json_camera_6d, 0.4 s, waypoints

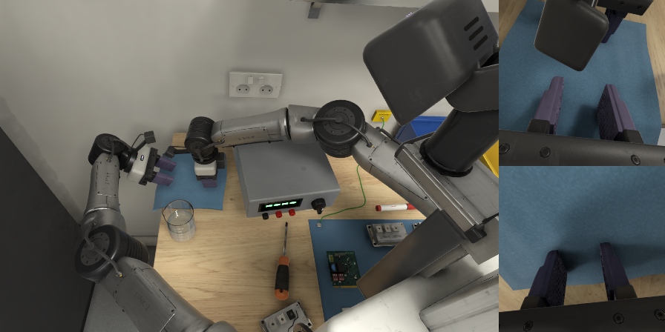R -112 31 914, 3 60 80, 0 -80 60, 40. L -229 21 901, 83 33 44, 0 80 -60, 40. Base. Camera 771, 7 -60 -80
{"right": {"position": [-0.112, 0.031, 0.914], "rotation": [-1.000, 0.021, 0.020, -0.005, -0.798, 0.602], "gripper": 0.040}, "left": {"position": [-0.229, 0.021, 0.901], "rotation": [0.552, -0.502, -0.666, 0.000, 0.799, -0.602], "gripper": 0.040}, "base": [0.000, 0.000, 0.000]}

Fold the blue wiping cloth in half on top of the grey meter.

{"right": {"position": [-0.111, 0.035, 0.917], "rotation": [-0.999, 0.023, 0.024, -0.004, -0.799, 0.601], "gripper": 0.020}, "left": {"position": [-0.229, 0.025, 0.904], "rotation": [0.561, -0.496, -0.663, -0.001, 0.800, -0.600], "gripper": 0.021}, "base": [0.000, 0.000, 0.000]}
